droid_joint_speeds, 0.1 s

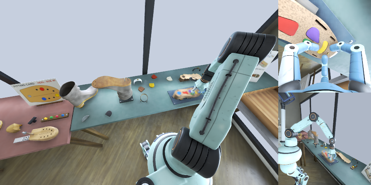R joints 55 46 94 4 35 29, 272 -462 28, -4 -5 -100, 4 -100 5, 31, tips 0 -25 133, 19 12 132, -20 12 133. Torso joints 280. Base. Camera 37 183 717, 51 -21 -84, -38 -93 0

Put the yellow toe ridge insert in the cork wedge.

[-0.01, -0.15, 0.00, -0.02, 0.14, 0.03, 0.61, 0.000, -0.103, 0.052, 0.084, 0.045, 0.060, -0.084, 0.050, 0.055, 0.000, 0.000, 0.000, 0.00]
